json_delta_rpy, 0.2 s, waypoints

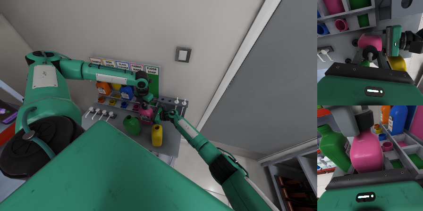R 456 373 88, -27 91 -30, 96 28 -1, 62. L 456 370 188, -1 0 -100, -4 -100 0, 43. Base. Camera 120 46 739, 54 35 -76, 55 -84 0

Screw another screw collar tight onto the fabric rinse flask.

{"right": {"position": {"x": -0.7, "y": 0.6, "z": 0.1}, "rotation": {"roll": 0.0, "pitch": -0.5, "yaw": 0.2}, "grip": 0.52}, "left": {"position": {"x": 0.2, "y": -0.5, "z": -0.2}, "rotation": {"roll": -0.4, "pitch": -0.3, "yaw": -27.0}, "grip": 0.36}}
